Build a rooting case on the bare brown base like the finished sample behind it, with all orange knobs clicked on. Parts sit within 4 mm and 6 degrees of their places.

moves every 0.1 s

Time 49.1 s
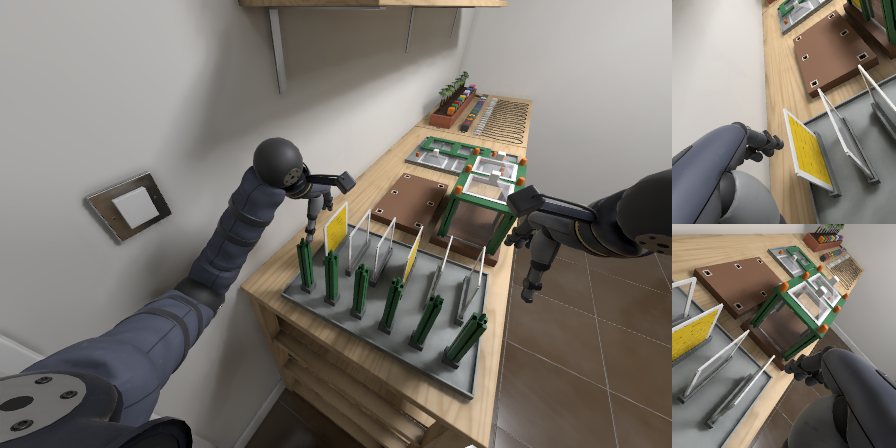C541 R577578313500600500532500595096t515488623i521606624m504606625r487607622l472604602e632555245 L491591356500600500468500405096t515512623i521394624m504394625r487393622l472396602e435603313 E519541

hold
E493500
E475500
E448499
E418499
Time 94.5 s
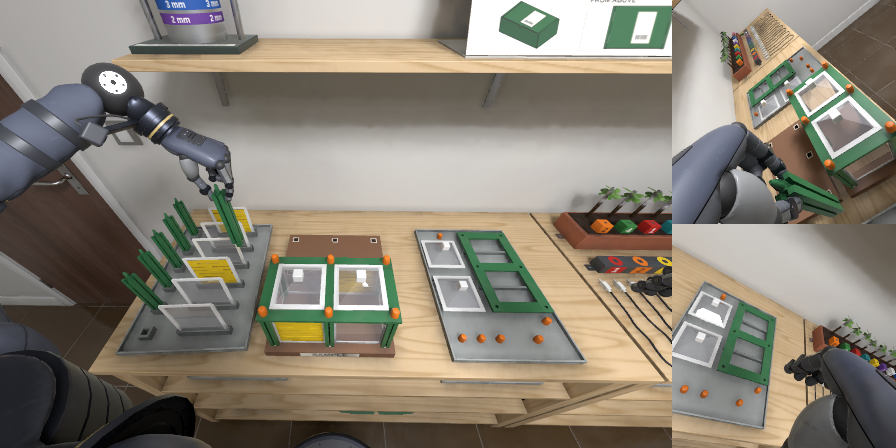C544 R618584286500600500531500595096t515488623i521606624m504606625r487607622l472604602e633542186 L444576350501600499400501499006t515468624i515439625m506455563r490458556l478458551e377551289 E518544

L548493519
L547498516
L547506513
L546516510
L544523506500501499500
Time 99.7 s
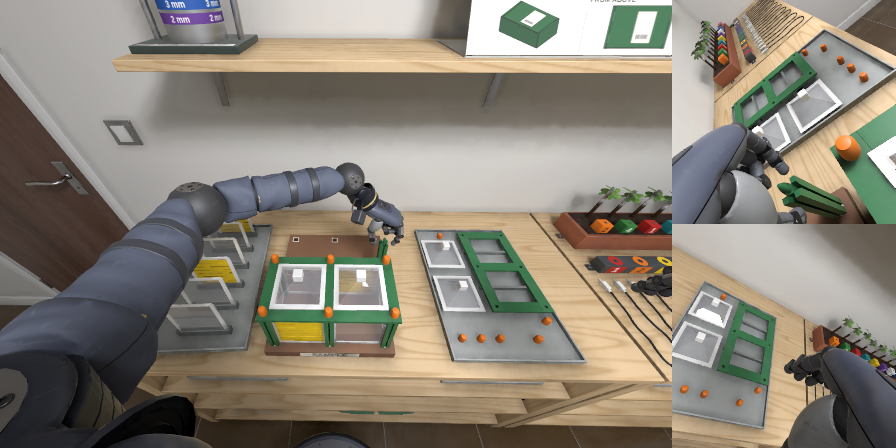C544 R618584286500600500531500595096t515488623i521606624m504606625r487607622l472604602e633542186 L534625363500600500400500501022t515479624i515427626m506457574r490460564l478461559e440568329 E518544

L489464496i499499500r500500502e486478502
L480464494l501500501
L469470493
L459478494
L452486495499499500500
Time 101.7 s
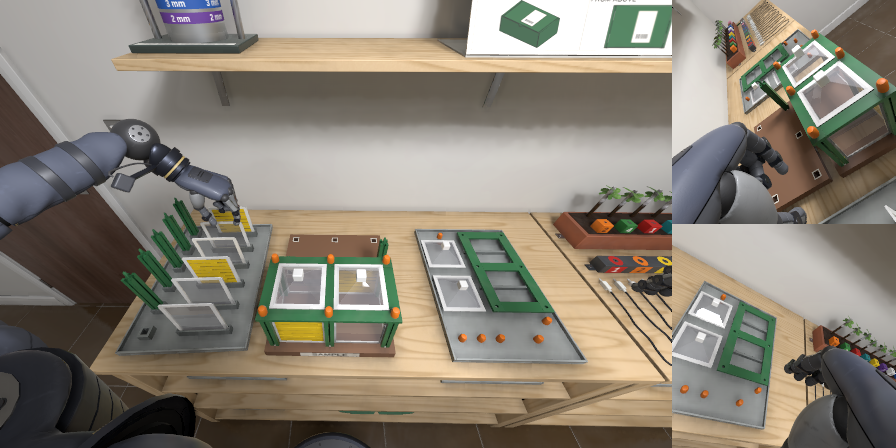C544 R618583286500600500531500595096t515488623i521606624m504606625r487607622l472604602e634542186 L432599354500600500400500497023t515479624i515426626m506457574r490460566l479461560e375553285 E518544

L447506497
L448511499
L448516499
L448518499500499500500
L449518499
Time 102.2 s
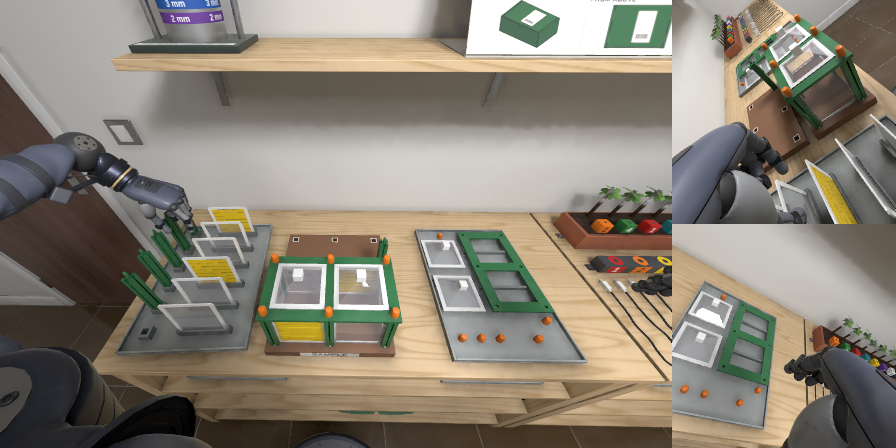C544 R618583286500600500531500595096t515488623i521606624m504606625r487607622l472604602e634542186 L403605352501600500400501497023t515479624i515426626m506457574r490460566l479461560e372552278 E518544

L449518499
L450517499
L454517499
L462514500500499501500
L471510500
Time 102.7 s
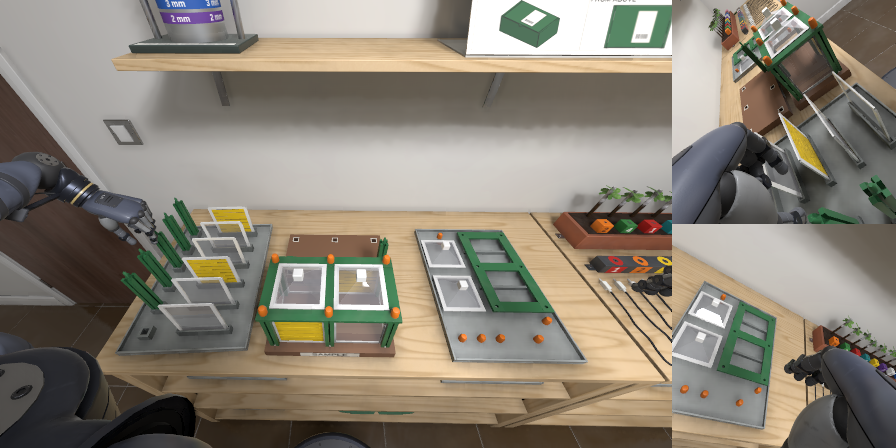C544 R618583286500600500531500595096t515488623i521606624m504606625r487607622l472604602e634542186 L378614352501600500400501496023t515479624i515426626m506457574r490460566l479461560e373553281 E518544

L482506500
hold
hold
hold
hold
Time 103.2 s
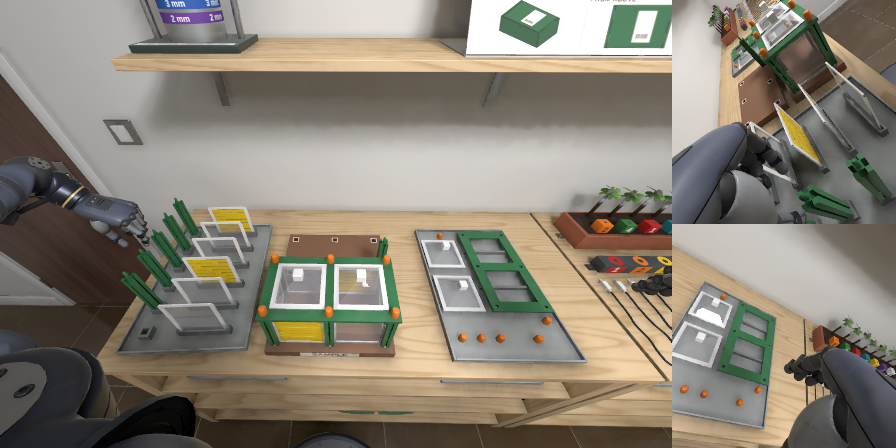C544 R618583286500600500531500595096t515488623i521606624m504606625r487607622l472604602e633542186 L373616352500600500400500495023t515479624i515426626m506457574r490460566l479461560e374554283 E518544

L500505500
L499511500
L499516501500501500500
L500520501
L501521501
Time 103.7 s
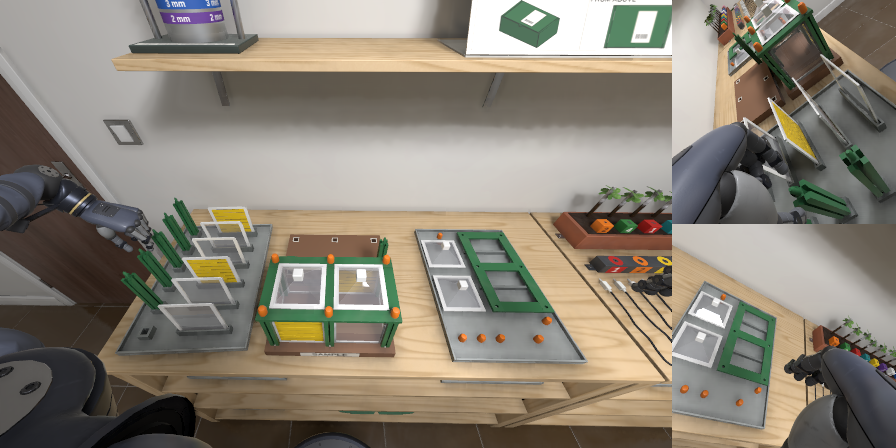C544 R618583286500600500531500595096t515488623i521606624m504606625r487607622l472604602e634542186 L373622352500600500400500496023t515479624i515426626m506457574r490460566l479461560e375556285 E518544

L500519500t500496500i500506500e502502507
L500515500t500495500
L499509500i500507500
L500505499t500496500i500507499
Lt500497500i501507500
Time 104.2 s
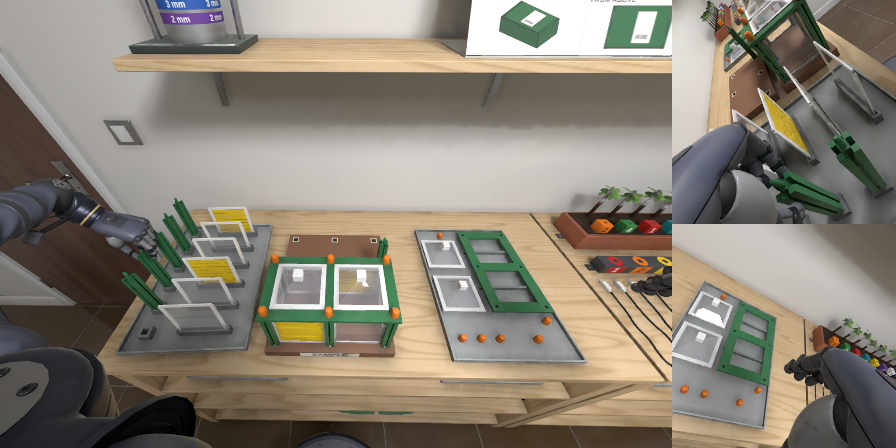C544 R618584286500600500531500595096t515488623i521606624m504606625r487607622l472604602e634542186 L373629352500600500400500496014t515474624i515434626m506457574r490460566l479461560e376557287 E518544

Lt500496500i501506500
Lt500496500i501505500
Lt500501500i500502500
Lt501488497i502514496m500500499r500500499l500500499
Lt502475491i504525489m500500497r500500497l500500497
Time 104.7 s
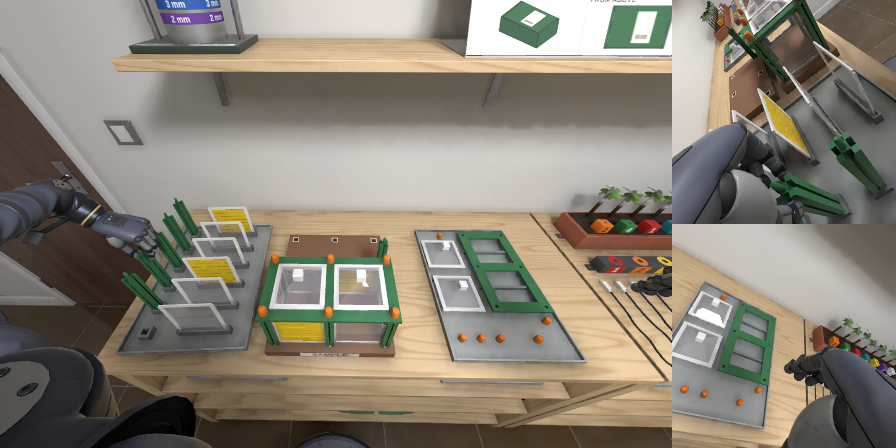C544 R618584286500600500531500595096t515488623i521606624m504606625r487607622l472604602e634542186 L373629352500600500400500496009t515472624i516440626m506457574r490460565l479461559e376557287 E518544

Lt504465485i506533482
L500499500i505531483m500500497r500500497
L500495500t504466485i503532482m500500497r500500497l501499498
L500489500i505532483m500500497l501499498
L501481500m500500497r500500497l501499498
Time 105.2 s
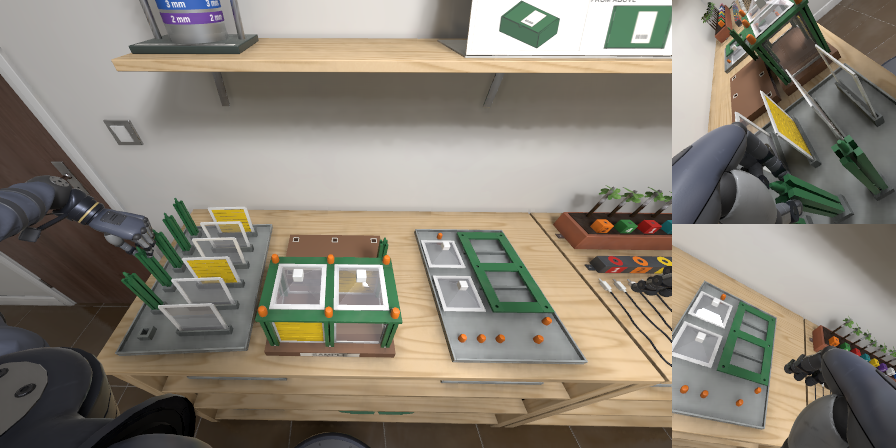C544 R618584286500600500531500595096t515488623i521606624m504606625r487607622l472604602e634542186 L373626352500600500400500496007t514471624i516441625m507457569r490460561l479460555e376557286 E518544

L503474500m500500497r500500497l500500498
L509467501
L514461501m500500497r500499497l500500498
L520456501
L524454502
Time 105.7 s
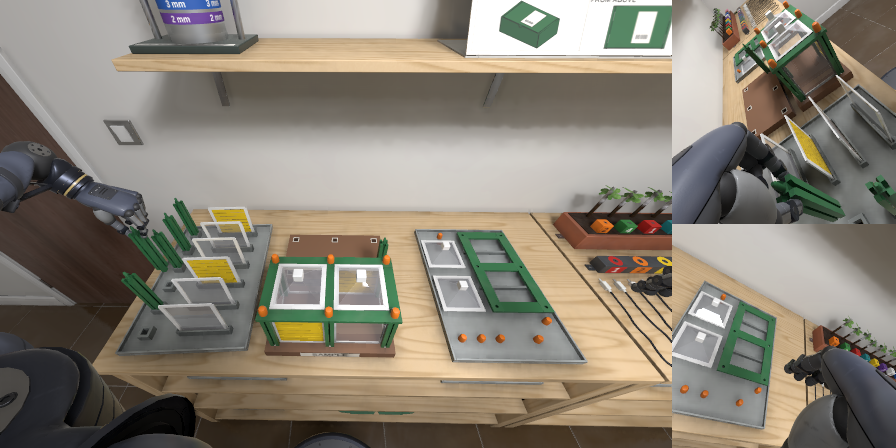C544 R618584286500600500531500595096t515488623i521606624m504606625r487607622l472604602e634542186 L379609353500600500400500496007t515471624i516441625m507456565r490459557l479460553e373553281 E518544

L526453503500501499500m500499498r500499499l500499498
L527454503
L531460503
L535468503m500499499r499498499
L542479503499501500500
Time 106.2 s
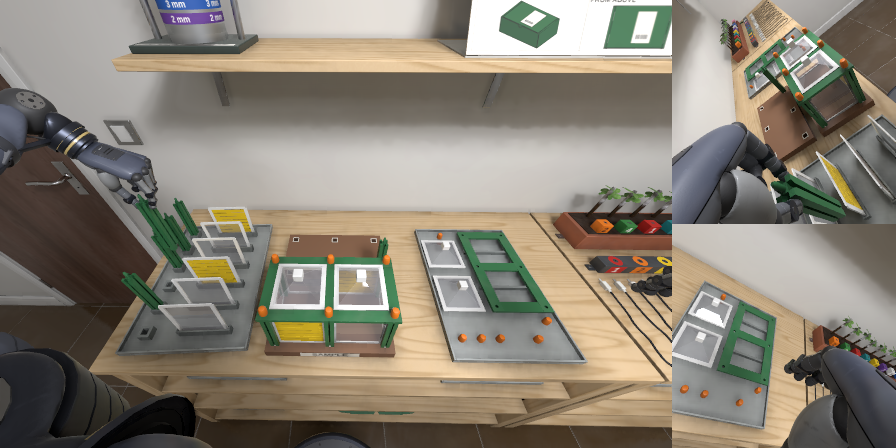C544 R618584286500600500531500595096t515488623i521606624m504606625r487607622l472604602e634542186 L397585354500600500400500497008t515471624i516441625m507455563r490458556l478459551e373551281 E518544

L548489503
L552497503500501499500
L553500503
L554501503
L554502504e508500517
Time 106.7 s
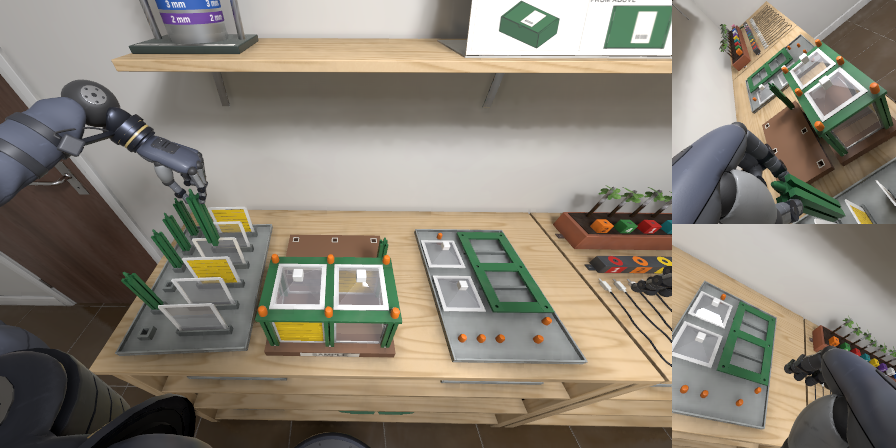C544 R618584286500600500531500595096t515488623i521606624m504606625r487607622l472604602e634542186 L426584356500600500400500498008t515471624i516441625m507455563r490457556l478459551e376552286 E518544

Re499497500 L555502504e510498519
L555501503500501499500
L554501503
L554502504t505469487i506529486
L553503503t505474490i505524489l500499500
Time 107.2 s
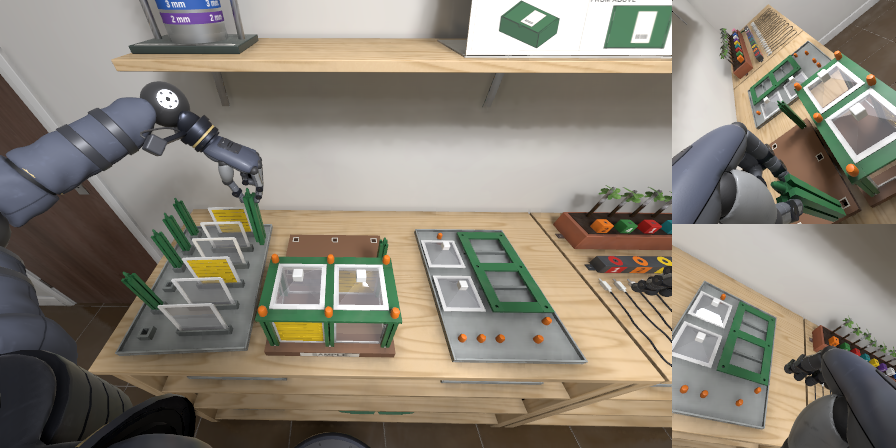C544 R618583286500600500531500595096t515488623i521606624m504606625r487607622l472604602e633541186 L456585358501600500400501499008t515471624i516441625m507455563r490457556l478459551e384552299 E518544

L551507503t504475491i504523490
L547515504501501499500t504473490i505525489
L543523504t503477492i504521491e520505520
L538531504t503474490i503525489e519508517
Re500502500 L535538504500500499500t503470488i504528486e519511515
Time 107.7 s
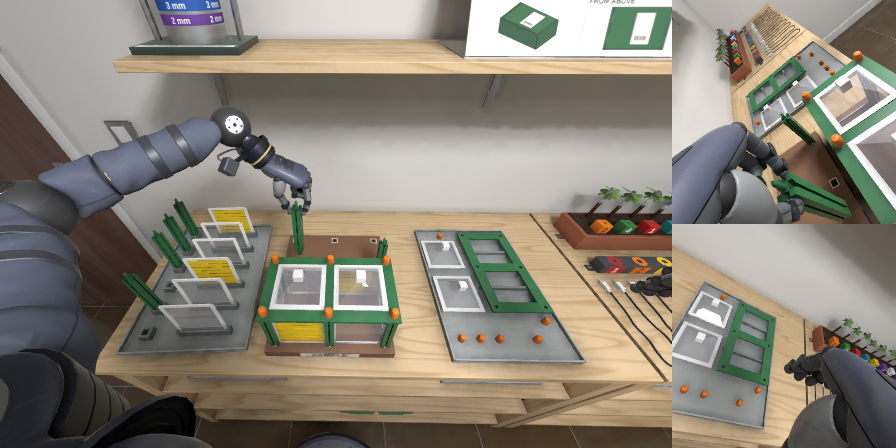C544 R618584286500600500531500595096t515488623i521606624m504606625r487607622l472604602e633541185 L480597361502600500400502501008t516470624i517441625m507455563r490457556l478458551e395555311 E518544

L533542504t504467486i503531484
L533542504t504466485i506532483
L531539504501501499500t505466485
L528536504
L522527503
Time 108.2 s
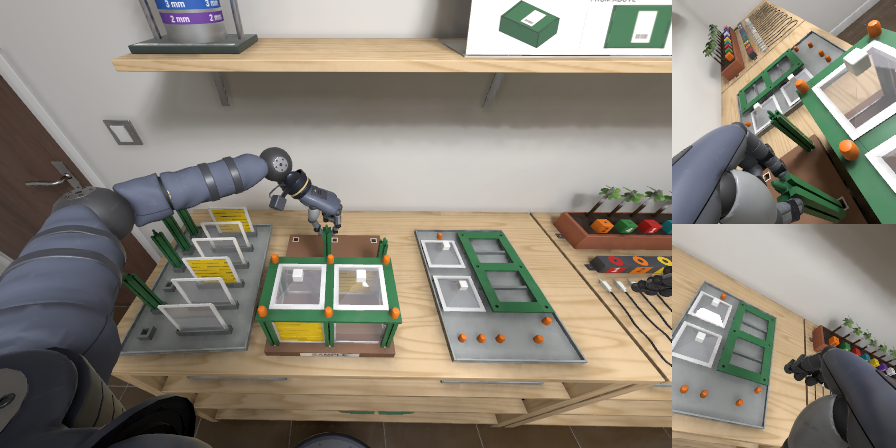C544 R618584286500600500531500595096t515488623i521606624m504606625r487607622l472604602e633541186 L497618363503600500400503502008t516470624i516441625m507455563r490457556l478458551e407564319 E518544

L515519501
L507510500
L501503500500500500500t503473490i504526488
Lt502481494i503518493m500500499r500499499l500500499
Lt502484495i502515494
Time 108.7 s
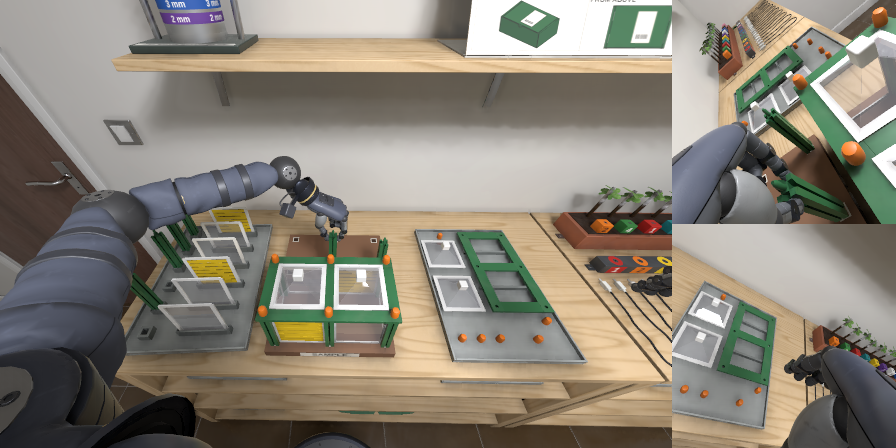C544 R618583286500600500531500595096t515488623i521606624m504606625r487607622l472604602e633541186 L500622363503600500400503502008t516471624i517440626m507455562r490456555l478458550e411566320 E518544

hold
L501500500500499499500l501500501
L501502501500498499500
L501505501500497499500
L500507501500497499500e500500500
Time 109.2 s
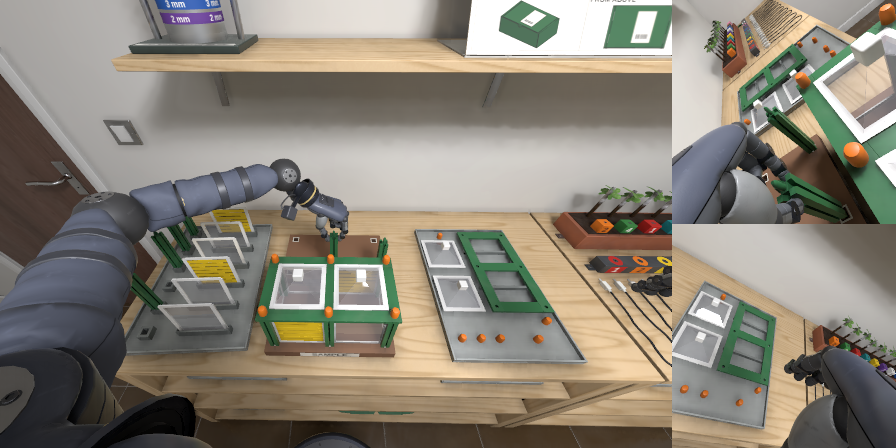C544 R618584286500600500531500595096t515488623i521606624m504606625r487607622l472604602e633542186 L500624364504600500400504498008t516471624i516440625m507455562r490456555l478458551e411567320 E518544

L500508500
L500508500
L500510500
L500509500
L500506500
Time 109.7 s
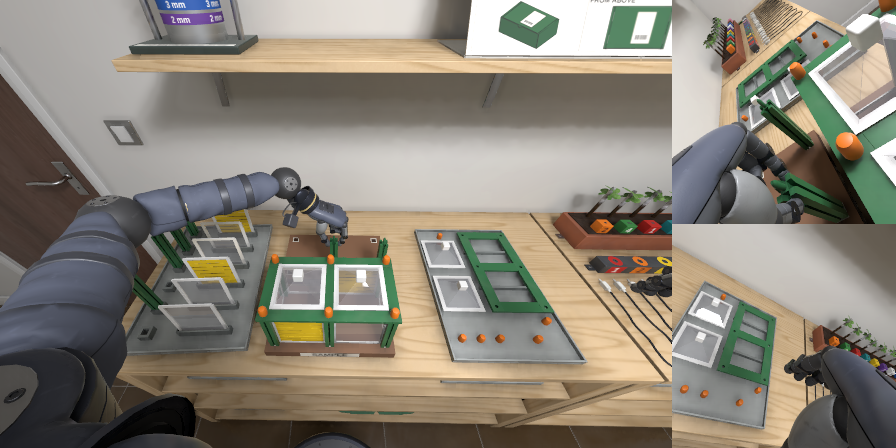C544 R618584286500600500531500595096t515488623i521606624m504606625r487607622l472604602e633541186 L500629364504600500400504498008t516471624i516440625m507455562r490456555l478458551e411569320 E518544

L500504500
L500502500
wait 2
L500501500t501492498i501508498
Lt499500500i500501500
Lt500501500i500498500
Lt500503500i500497500
Lt501503500i500496500
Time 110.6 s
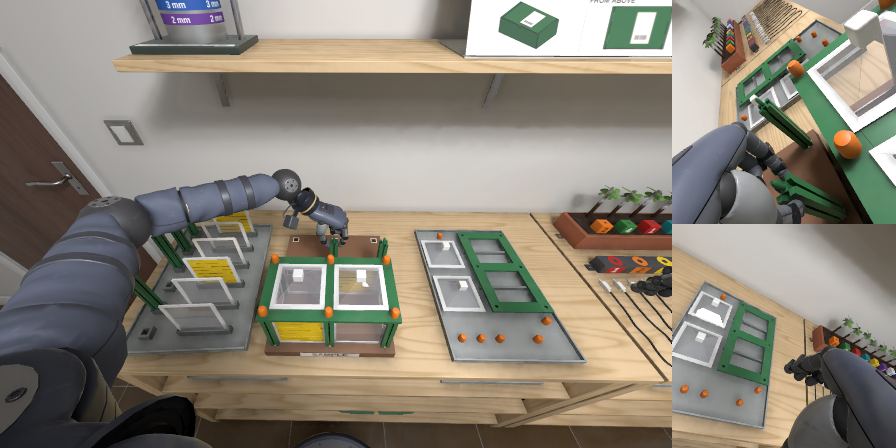C544 R618584286500600500531500595096t515488623i521606624m504606625r487607622l472604602e633541186 L500629364504600500400504498012t516473624i516438626m507455562r490456555l478458551e411569320 E518544

Lt500508500i500490500m500501503r500502502l500501501
Li499491500m500502507r500501503l501502505
Lt499503500m500502508r500502504l500501503
Lm500501507r500502507l501502505
Lm499500506l500500503
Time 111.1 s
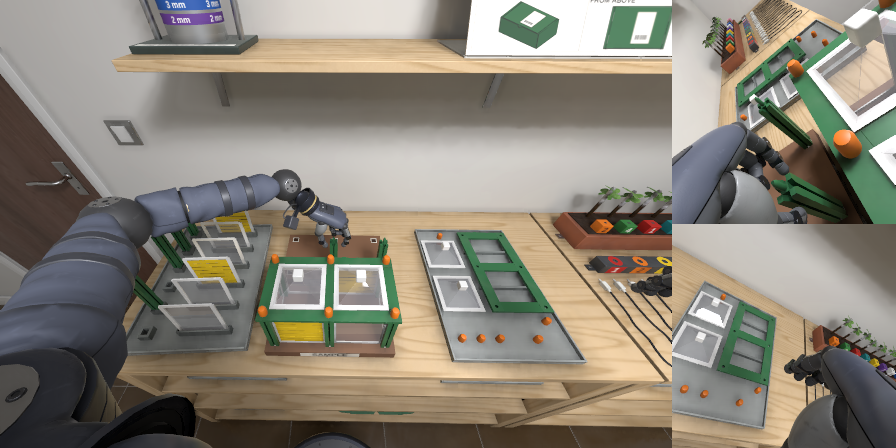C544 R618584286500600500531500595096t515488623i521606624m504606625r487607622l472604602e633541186 L500629364504600500400504498022t515479624i515428626m507457570r490459560l478459555e411569320 E518544

L500496500r500500504l500500503
L500489500r500500502l500500502
L499479500r500500502
L499468499
L497461497t500501500i500499500l501500501e493480500
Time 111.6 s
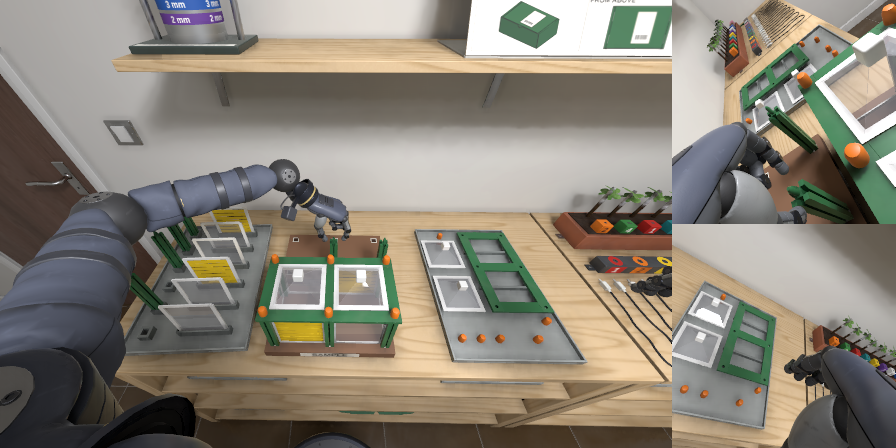C544 R618584286500600500531500595096t515488623i521606624m504606625r487607622l472604602e633541185 L500621364504600500400505498022t515479624i515427626m506457573r490459565l478460558e410566320 E518544

L493459496
L486461494500500501500m500500501
L476467492l500501501
L465476490
L457484488
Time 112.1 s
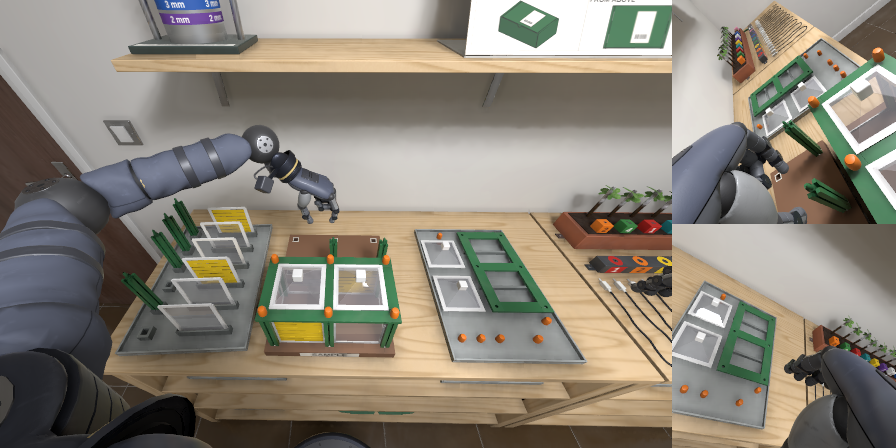C544 R618584286500600500531500595096t515488623i521606624m504606625r487607622l472604602e633541186 L489602360504600501400504497023t515479624i515426626m506457574r490459566l478461560e400557315 E518544

L452488487
L450490487
L450491486499500501500
L451490487
L451490487
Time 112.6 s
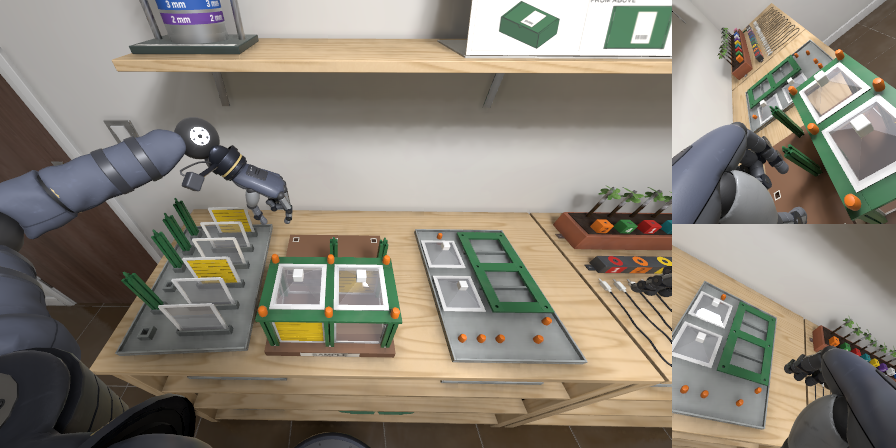C544 R618584286500600500531500595096t515488623i521606624m504606625r487607622l472604602e633541186 L463596353503600501400503497023t515479624i515426626m506457574r490459566l478461560e383555298 E518544

L451490487500500501500
L451490487
L451490487
L451492487499499501500
L451493487
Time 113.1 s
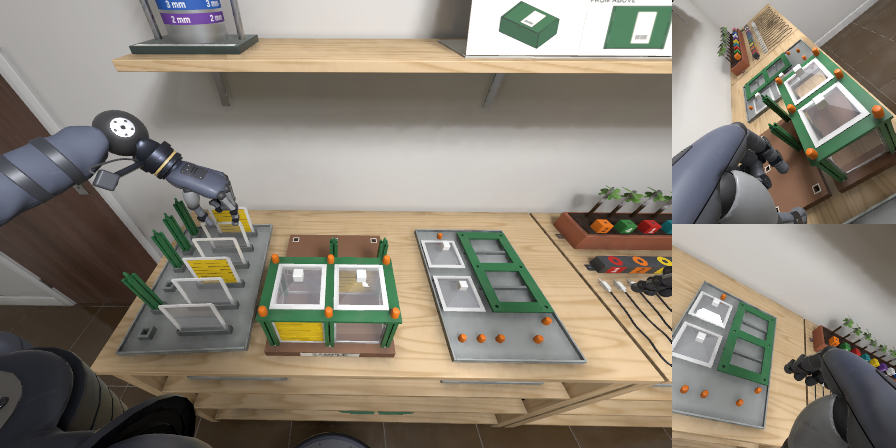C544 R618584286500600500531500595096t515488623i521606624m504606625r487607622l472604602e633541186 L436591345502600501400502496023t515479624i515426626m506457574r490459566l478461560e373551279 E518544

L452498488
L452505490
L453514491e494499479
L455520493500500501500e495500482
L456524493e496501486
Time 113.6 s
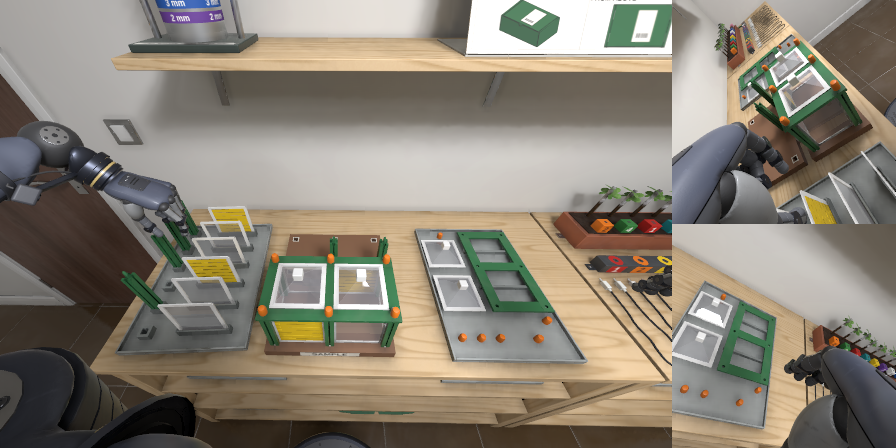C544 R618583286500600500531500595096t515488623i521606624m504606625r487607622l472604602e633542186 L410595340502600500400502496023t515479624i515426626m506457574r490459566l478461560e369549266 E518544

L455525493500500501500e498499489
L455526493
L455526493
L457524494500500501500
L460523494
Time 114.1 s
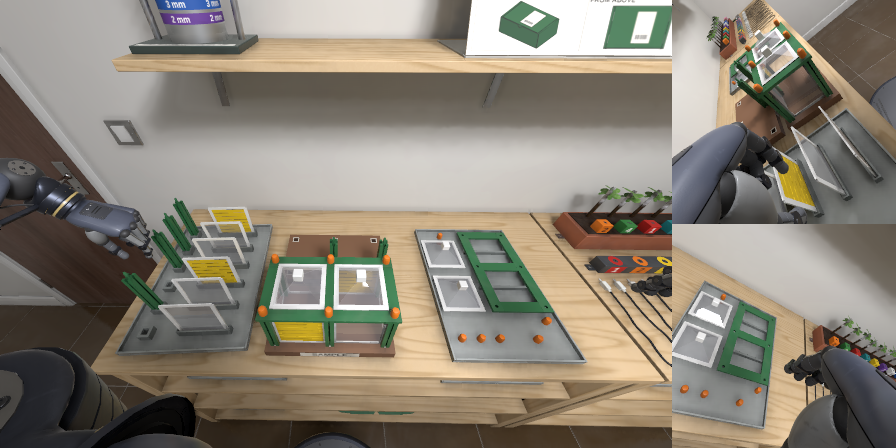C544 R618584286500600500531500595096t515488623i521606624m504606625r487607622l472604602e633541186 L385609336501600500400501496023t515479624i515426626m506457574r490459566l478461560e368549262 E518544

L466519495500500501500
L475514496
L485509498
L494504499
hold
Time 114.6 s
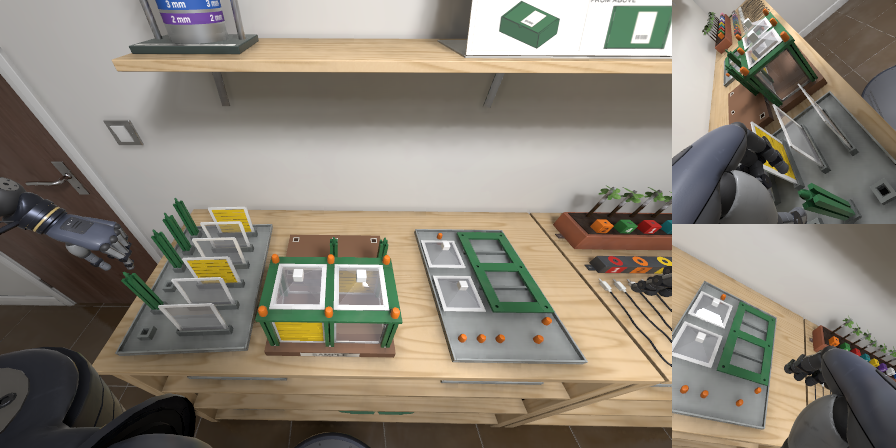C544 R618584286500600500531500595096t515488623i521606624m504606625r487607622l472604602e634541186 L373616334501600500400501496023t515479624i515426626m506457574r490459566l478461560e368549264 E518544

hold
L500504500
L500510500
L500517500
L501520500
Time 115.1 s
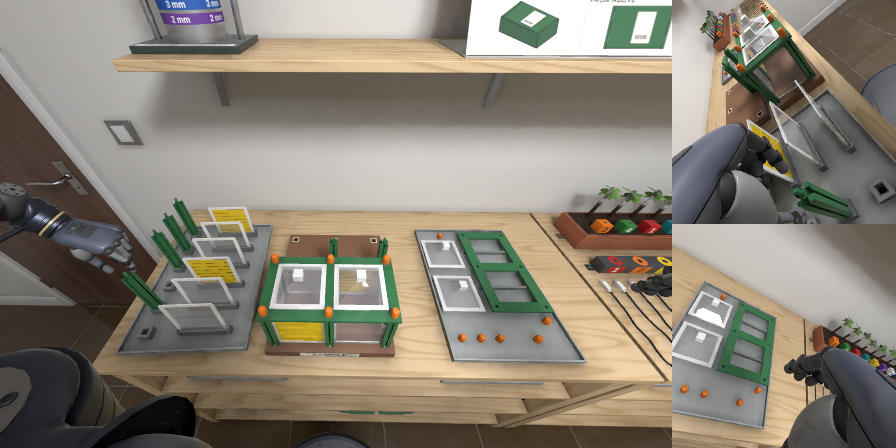C544 R618584286500600500531500595096t515488623i521606624m504606625r487607622l472604602e633541186 L373620334501600500400501496023t515479624i515426626m506457574r490459566l478461560e369549265 E518544

L500520500
L500519500t500496500i500505499
L500515500i500506499
L500510500t500496500i500505500
Lt500496500i500503500
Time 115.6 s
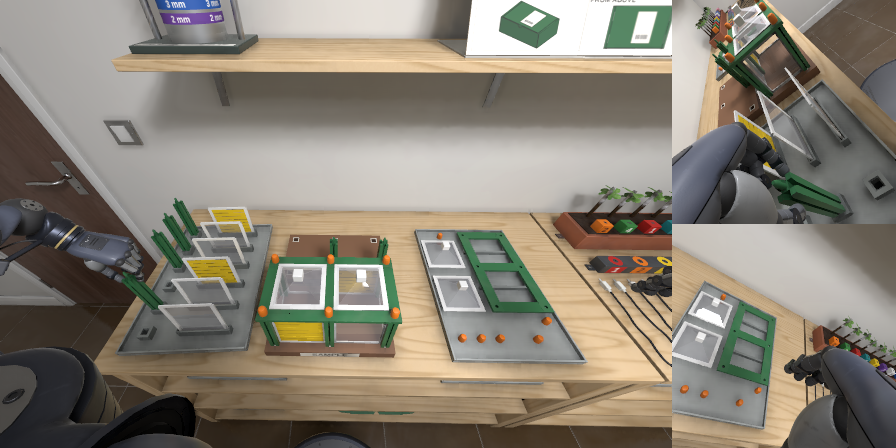C544 R618584286500600500531500595096t515488623i521606624m504606625r487607622l472604602e633541186 L374629334501600500400501496017t515476624i516431625m506457574r490459566l478461560e369551268 E518544

L500501500i500503500
Lt500497500i500504500
Lt499497500i499504500
Lt499496500i499504500
Li500505500
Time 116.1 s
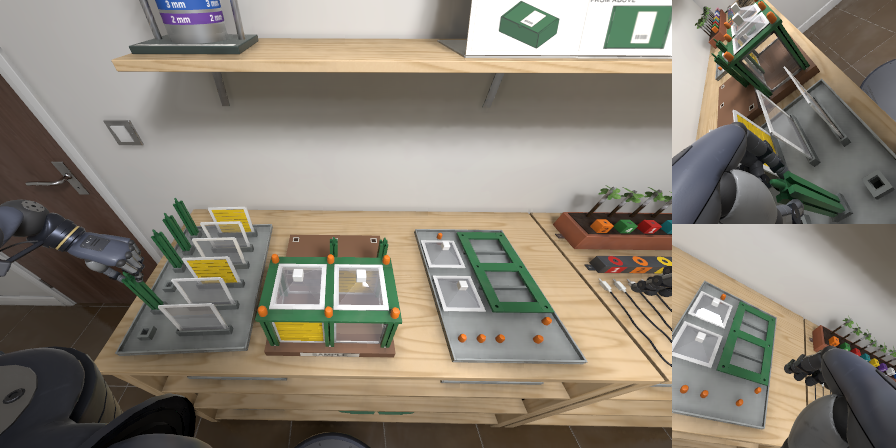C544 R618584286500600500531500595096t515488623i521606624m504606625r487607622l472604602e633541186 L373629334500600500400500496010t515471624i515435625m506457574r490459566l478461560e369551269 E518544

Lt500496500i500505500
Lt501495499i501506499
L500499500t502483495i503516494m500500498r500500498l501499498
L500495500t503473489i505526488m500500497r500500497
L501490500t503469487i505529486l501499497
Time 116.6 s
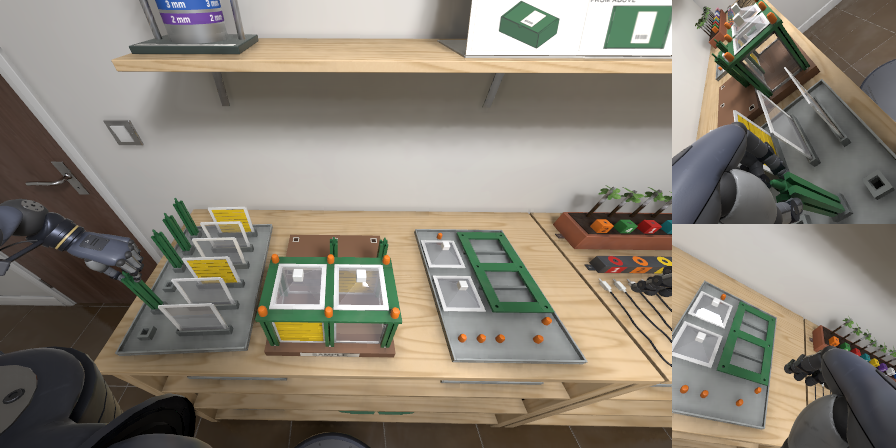C544 R618584286500600500531500595096t515488623i521606624m504606625r487607622l472604602e633541186 L374628334500600500400500496007t515469624i516438625m506457573r490459564l479460558e369550268 E518544

L502482500t504468486i506530486m500500497r500500497
L504474501t504468486m500500497r500500497l500500498
L509467502t505467485i506532484m500500497l500500498
L515463504m500500497r500500497l500500498
L520459506m500500497l500499498
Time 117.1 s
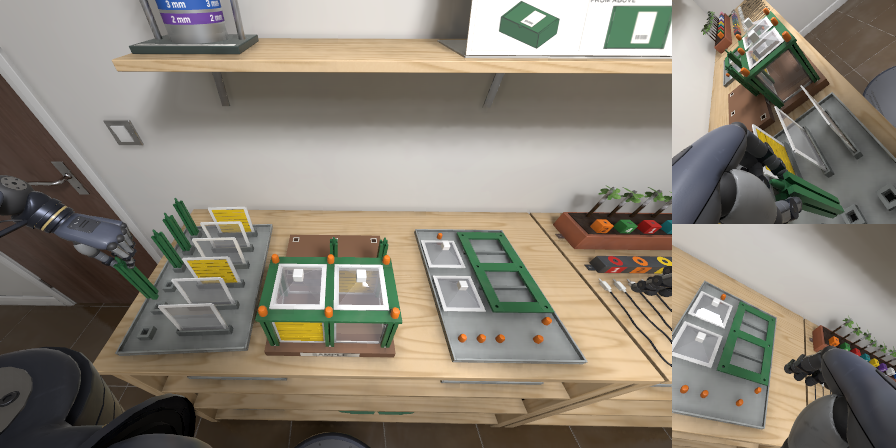C544 R618584286500600500531500595096t515488623i521606624m504606625r487607622l472604602e634542186 L377614335500600501400500496006t515468624i515438625m506457568r490459560l479460555e368549264 E518544

L525456508499501500500t504467485m500500497r500499497l500499498
L528455509
L529456510500501499500m500500497r500499498l500499498
L532463511
L536471512
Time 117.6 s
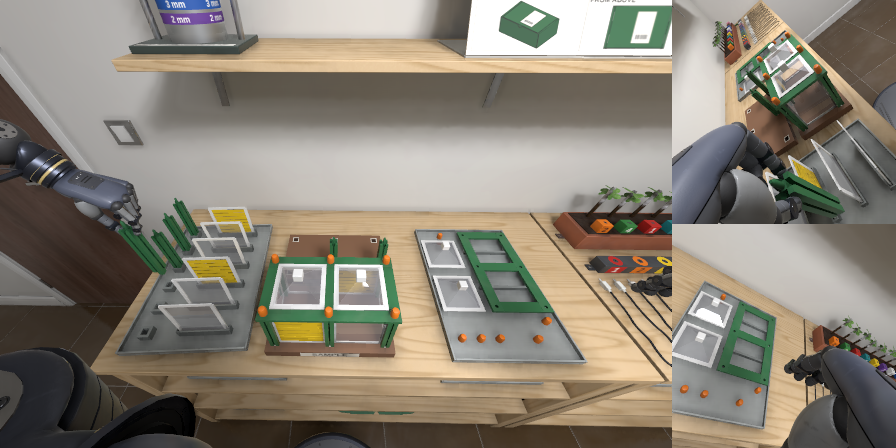C544 R618584286500600500531500595096t515488623i521606624m504606625r487607622l472604602e633542186 L393591340501600500400501497006t515468624i515438625m506457564r490458557l478458552e369549266 E518544

L542481513500501500500m500499499r500499499l500500499
L547490514
L550496515500501499500
L551500516
L550505516
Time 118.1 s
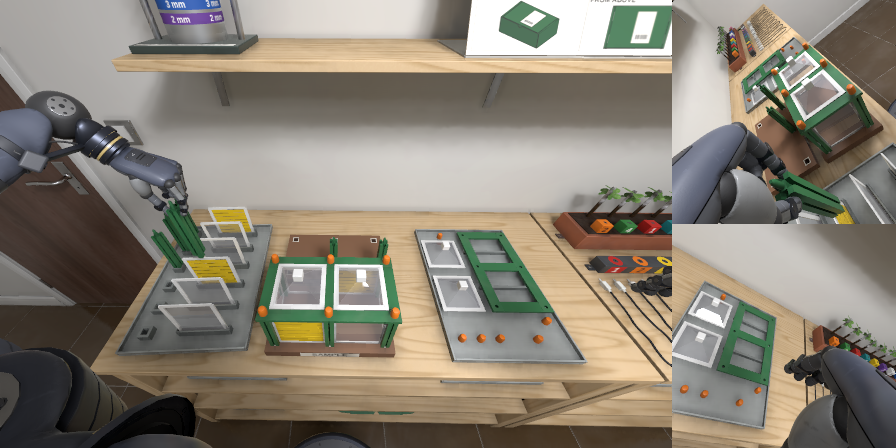C544 R618584286500600500531500595096t515488623i521606624m504606625r487607622l472604602e633542186 L418585348501600500400501499006t515468624i515438625m506456563r490457556l478458551e372550278 E518544

L548510515
L544518514500501499500
L540526513e511504523
L537533512e511505521
L536537512e513507521
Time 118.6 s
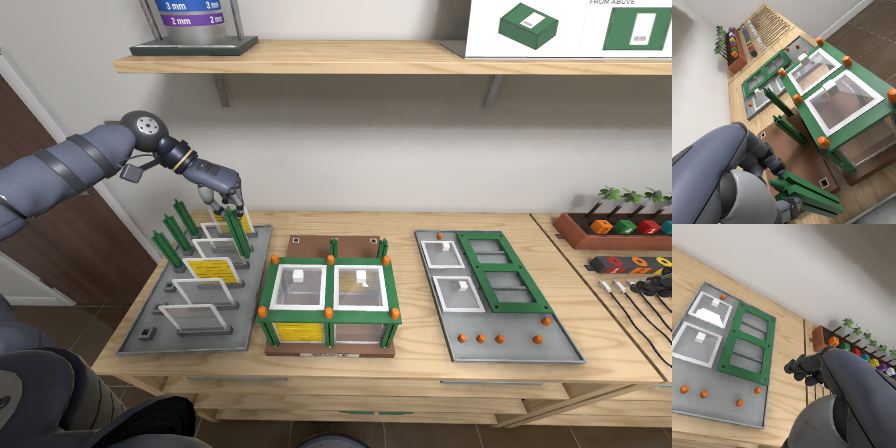C544 R618584286500600500531500595096t515488623i521606624m504606625r487607622l472604602e633541185 L442597356502600500400502500006t515468624i515438625m506456563r490457556l478458551e379554291 E518544

L536538512501501499500
L535538512
L533537511
L530533509
L523525507
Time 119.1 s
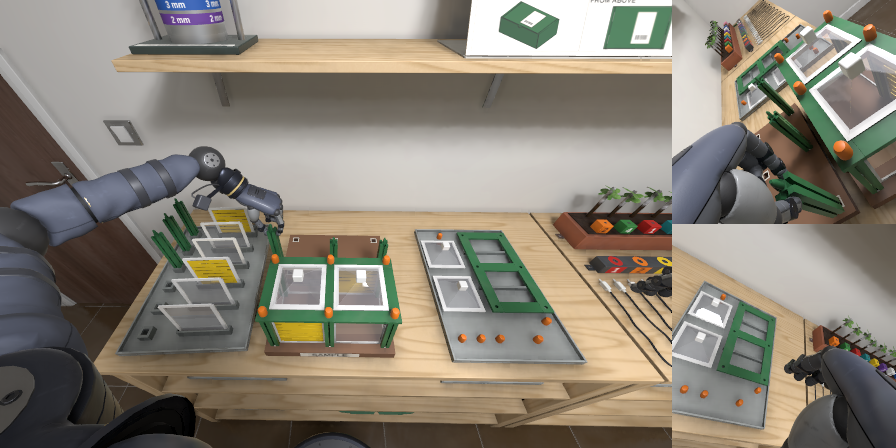C544 R618584286500600500531500595096t515488623i521606624m504606625r487607622l472604602e633541185 L460617362502600500400502501006t515468624i515438625m506456563r490457556l478458551e388561303 E518544

L516517505
L508508503
L502502500500501500500
hold
hold
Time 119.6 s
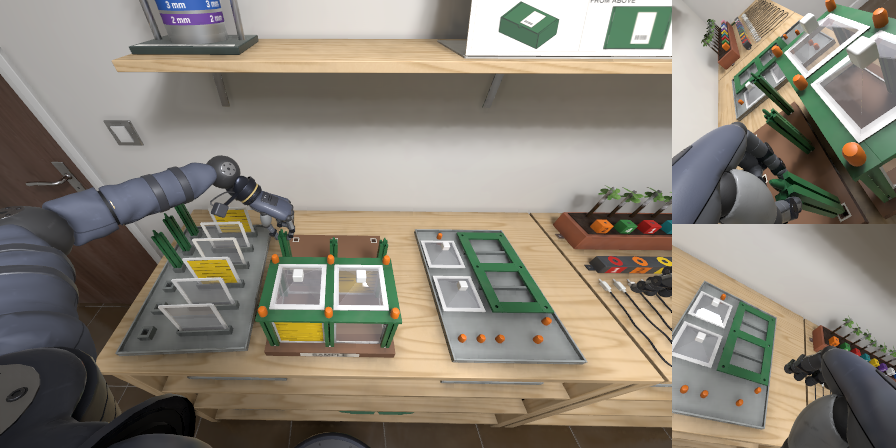C544 R618584286500600500531500595096t515488623i521606624m504606625r487607622l472604602e633541186 L465622364502600500400502502006t515468624i515438625m506456563r490457556l478458551e391563306 E518544

L499501500500499500500
L500503500500498500500
L500505500500498501500
L499507500
L500509500
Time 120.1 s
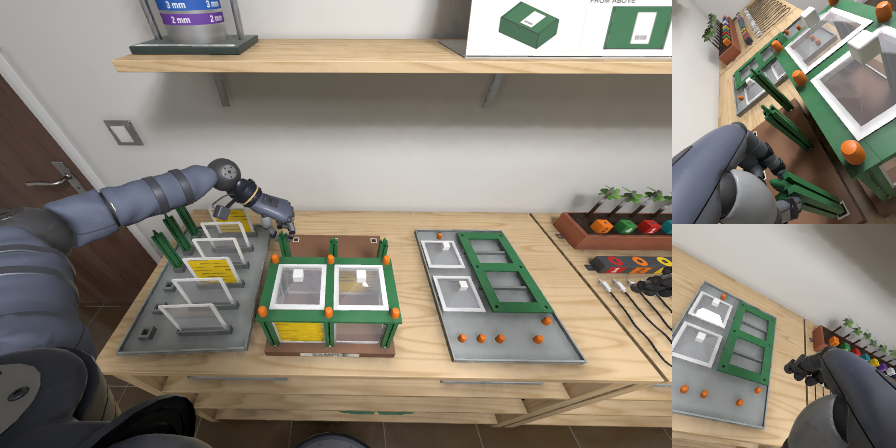C544 R618584286500600500531500595096t515488623i521606624m504606625r487607622l472604602e633541186 L464624364501600500400501499006t515468624i515438625m506456563r490457556l478458551e391563306 E518544

L500509500
L500509500e501500501
L500508500e501500501
L500506500
L500505500
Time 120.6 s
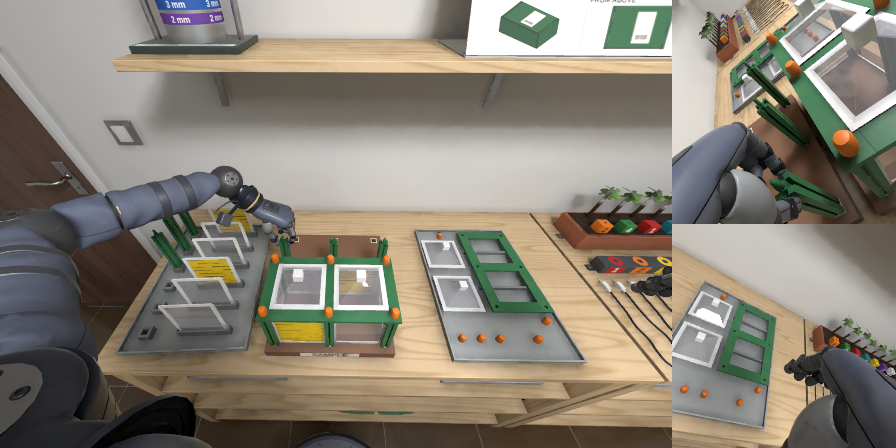C544 R618584286500600500531500595096t515488623i521606624m504606625r487607622l472604602e633541186 L464629364501600500400501499006t515468624i515438625m506456563r490457556l478458551e392564307 E518544

L500502500
hold
hold
L500500500t502483494i503517494
L500500500500499500500t501500500i500501500
Lt500501500i500499500
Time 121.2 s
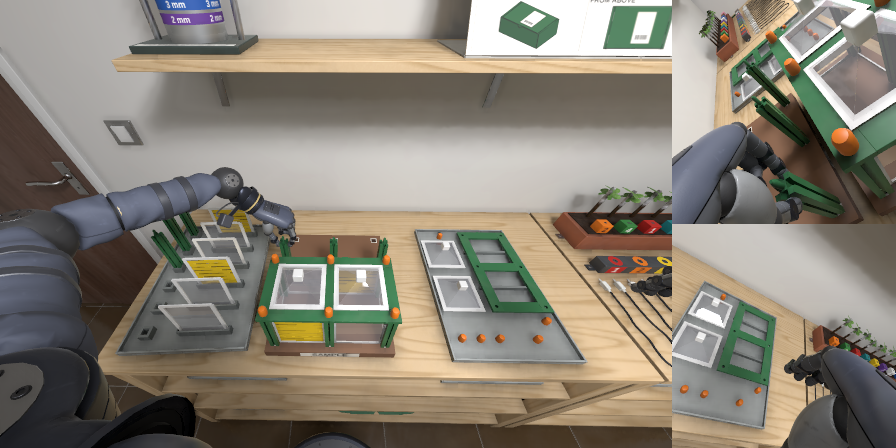C544 R618584286500600500531500595096t515488623i521606624m504606625r487607622l472604602e633541186 L464629364501600500400501499008t515470624i515437625m506456563r490457556l478458551e392565307 E518544

Lt500502500i500497500
Lt500503500i500497500
Lt500508500i500492500m500500502r500501502l500501501
Lt500509500i499492500m500503504r500503503l500500503
Lt500506500i499495500m500502507r500502506l501501503
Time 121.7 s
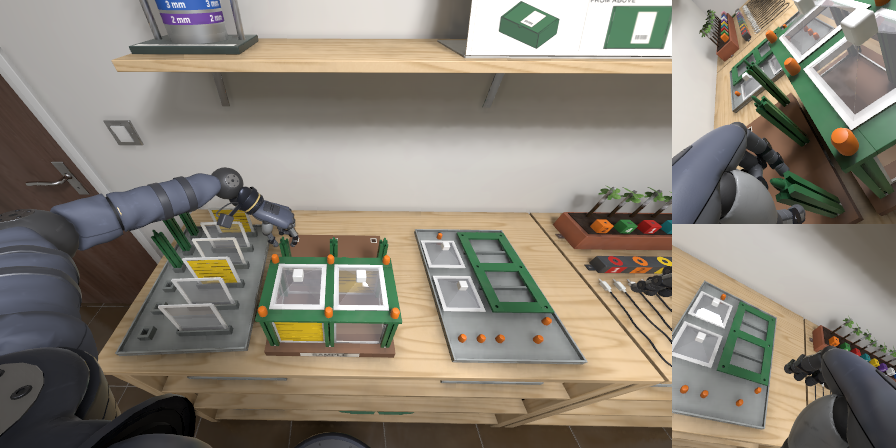C544 R618584286500600500531500595096t515488623i521606624m504606625r487607622l472604602e633541186 L464630364501600500400501498020t515478624i515428625m506457566r490460558l478459553e392565307 E518544

Li500498500m500501507r500501504l501502506
Lm500499506r500500503
L500496500m500500502r500500502l500500503
L500488500m500500502r500500502l500500502
L499479500500499500500m500499502r500500502
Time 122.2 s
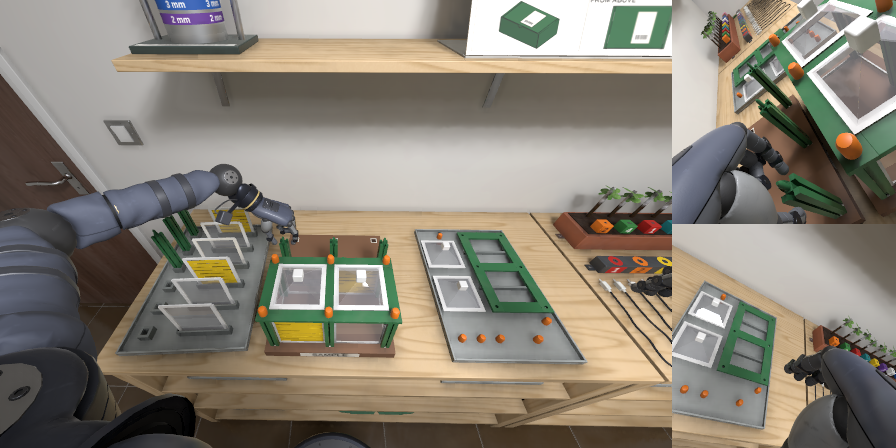C544 R618584286500600500531500595096t515488623i521606624m504606625r487607622l472604602e633541185 L464626364502600500400502498022t515479624i515427626m506458573r490460563l478461558e392564306 E518544

L498470500500497500500r500500502
L494465501500494500500i500499500r500500502l501500501
L488466502500490500500
L480473503500486500500
L472480504500483500500
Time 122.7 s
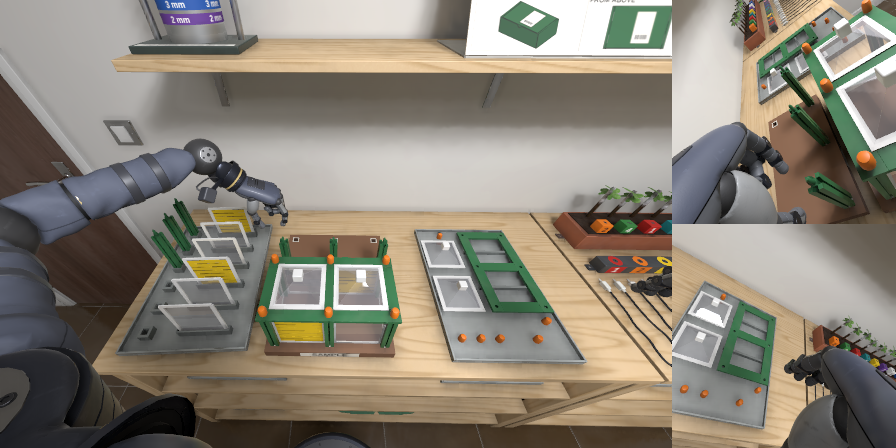C544 R618584286500600500531500595096t515488623i521606624m504606625r487607622l472604602e633541186 L458610365501600501402501480023t515479624i515426626m506457574r490460566l479461560e386558301 E518544

L466487504500482500500
L462491504500482500500
L459494504499481500500
L459494504499481500500
L459494504500482501500
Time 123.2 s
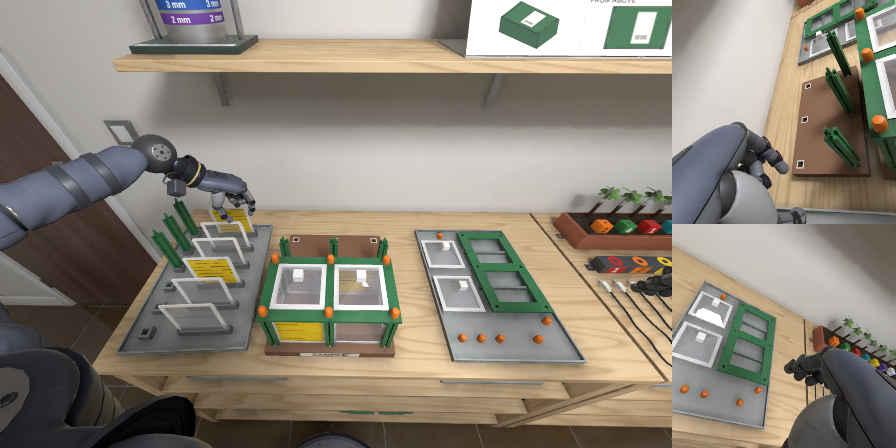C544 R618584286500600500531500595096t515488623i521606624m504606625r487607622l472604602e633541186 L436605367501600500415501447023t515479624i515426626m506457574r490460566l479461560e377554289 E518544

L459494505500482501500
L460494505500481500500
L460494505500481500500
L459495504500482501500
L459496503500482501500
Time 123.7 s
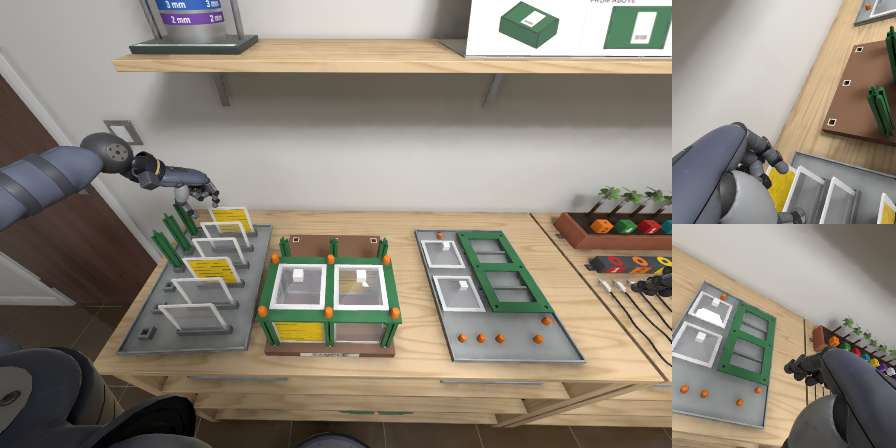C544 R618584286500600500531500595096t515488623i521606624m504606625r487607622l472604602e633541186 L414602370501600500438501421023t515479624i515426626m506457574r490460566l479461560e372551278 E518544

L460500503500481500500
L461505502500481500500
L461510501500481500500e495499487
L462514500500482500500e496500489
L463516500500482501500e496500491
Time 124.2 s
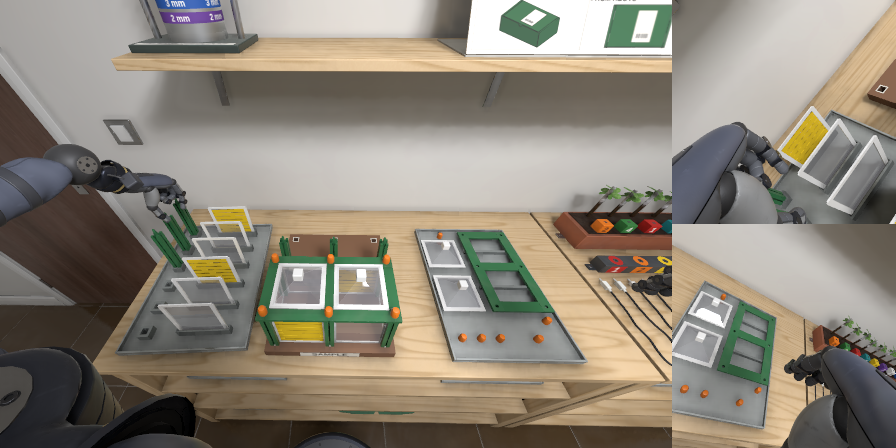C544 R618583286500600500531500595096t515488623i521606624m504606625r487607622l472604602e633542186 L392607370501600500470501405023t515479624i515426626m506457574r490460566l479461560e370550270 E518544

L462516499500481501500
L464516499500482500500
L466516499500483500500
L471512500500486501500
L478509500500490501500
